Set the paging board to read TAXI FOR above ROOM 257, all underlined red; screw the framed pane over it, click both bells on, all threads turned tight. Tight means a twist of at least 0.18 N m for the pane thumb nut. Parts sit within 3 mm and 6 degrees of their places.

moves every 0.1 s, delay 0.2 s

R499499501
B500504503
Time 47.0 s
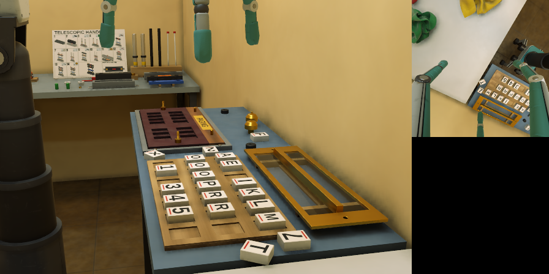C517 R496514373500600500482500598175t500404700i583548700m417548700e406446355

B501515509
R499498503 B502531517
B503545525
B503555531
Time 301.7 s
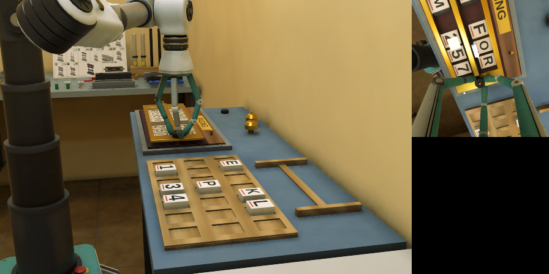C517 R483583522500600500581500441023t500480698i514508699m492516698e441510442

R499498501500493500500t500501500i500501499m497499500e505493495
R499496500500482500500
R499494500500470500500
R498491500500461500500
R499489501500457500500m501500500
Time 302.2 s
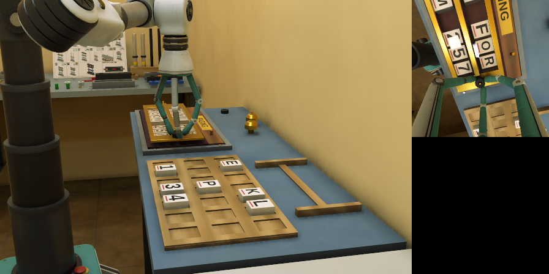C517 R483583522500600500585500447025t500480698i515510698m488516698e442508441

R499489501500458500500
R499492501500466500500t500498501i504502501m495500501
R499495500500480500500t500497501i505502502m493498501
R499497501500491500500t500497501i505502502m493498501
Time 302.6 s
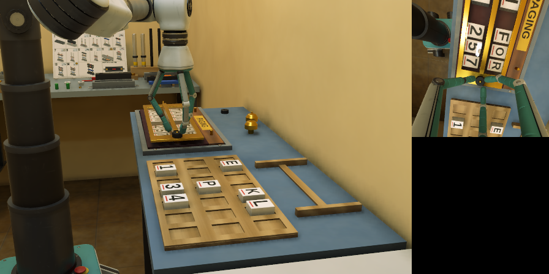C517 R483580522500600500600500491025t500480698i515510697m489516698e447503439

Rt500498501i503501501m495498501
Rt500498501
hold
R498500500i501500500
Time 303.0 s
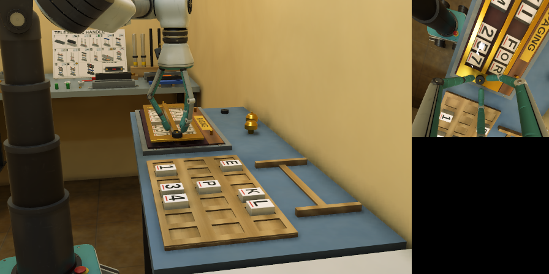C517 R483579522500600500600500509033t500477699i520512699m481513699e449501438

R498504500
R498508501
R498510501
R499509501
R499506501
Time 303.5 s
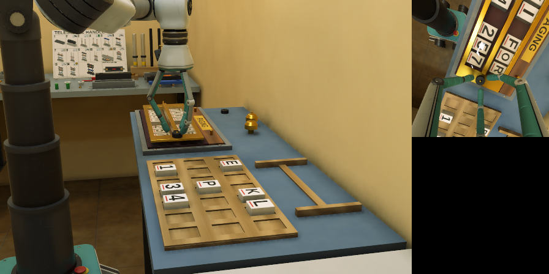C517 R483580522500600500600500509035t500476700i521512699m479513699e449501438

hold
hold
Rt500503500i498499500m502498500
Rt500506500i496498500m504497500
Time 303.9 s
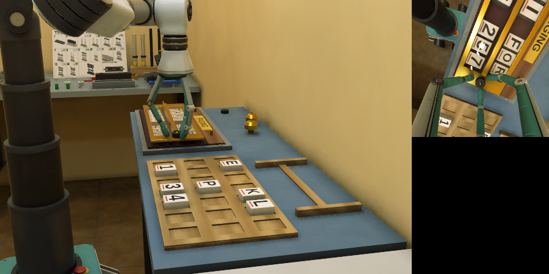C517 R483583522500600500600500509035t500476700i521512699m479513699e448502439

hold
Rt500505500i496498500m504497500
Ri496498500m503498500
Rt500506498i494496498m507496498
Rt500514495i485491494m517490493
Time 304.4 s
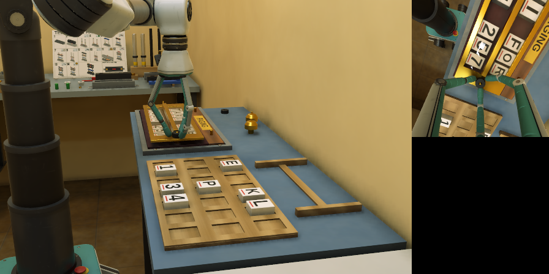C517 R483583522500600500600500509025t500482700i517510699m483510699e448502439

Rt500521492i476486489m526485488
R499499500500502500500t500518493i480488491m522487490
R499499500500511500500t500514495i485491494m518489493
R499499500500521500500
R499499500500528500500m517488493
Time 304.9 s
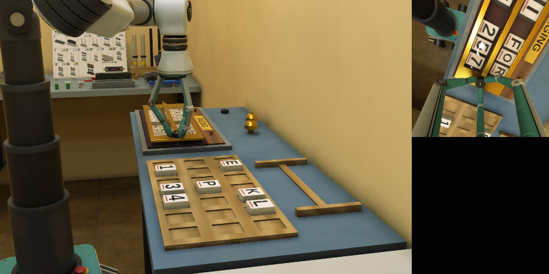C517 R483583522500600500600500508019t500485699i513508698m485509699e448502439

R499499501500530500500i484493494m516487493e492506501
R499499501500522500500i480494493m515484493
Rt500517494i476494491m517481491
Rt500519493i473494490m518478490
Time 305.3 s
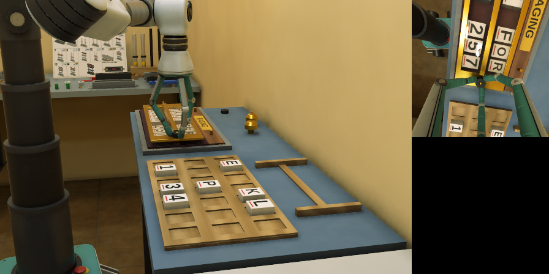C517 R483583522500600500598500481019t500485698i515505698m488512698e445505439

Rt500520493i472494490m519476489
Rm519475489
Ri472495490m518474489
R499498501500507500500i471496490
R499498501500517500500i471497489m518473488
R499499501500521500500
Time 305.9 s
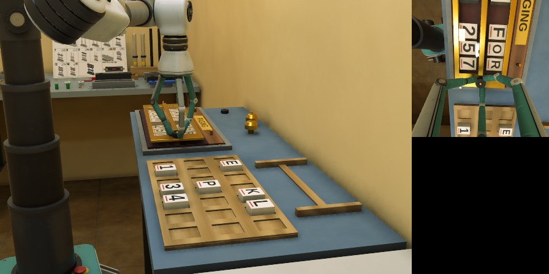C517 R483583522500600500596500471019t500485698i515505698m488512698e445505440

Ri471498489m517471488
hold
Ri470499489m516470488
Rt501518493i469499489m522479488
